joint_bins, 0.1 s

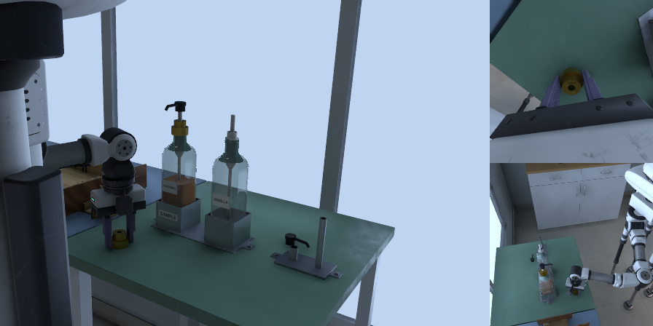R joints -65 79 87 102 100 95 -87, 733 124 16, 0 0 -100, 77 -63 0, 40. Torso joints 581. Base. Camera -139 -397 491, 93 25 -27, 27 -96 5

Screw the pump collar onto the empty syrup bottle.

129 130 125 129 125 131 120 64 128 128 128 128
